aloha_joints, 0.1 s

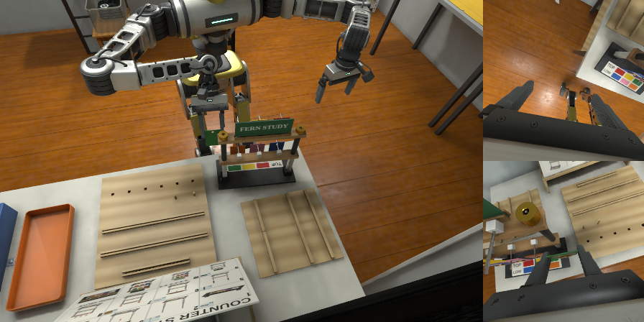R joints 94 42 -97 133 55 -95 105, 419 -152 211, 56 -15 -81, -26 -97 0, 51. L joints 90 57 -77 101 -88 103 -136, 444 278 253, 0 0 -100, 0 -100 0, 110. Torso joints 439. Base. Camera 980 -308 898, -51 24 -83, 39 92 3
[1.569, 0.992, -1.343, 1.763, -1.528, 1.793, -2.366, 1.00, 1.634, 0.739, -1.685, 2.315, 0.959, -1.652, 1.832, 0.47, 0.439, 0.000, 0.000, 0.000]

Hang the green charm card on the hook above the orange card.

[1.573, 0.991, -1.341, 1.761, -1.525, 1.797, -2.366, 1.00, 1.681, 0.551, -1.615, 2.267, 1.090, -1.758, 1.942, 0.41, 0.437, 0.000, 0.000, 0.000]
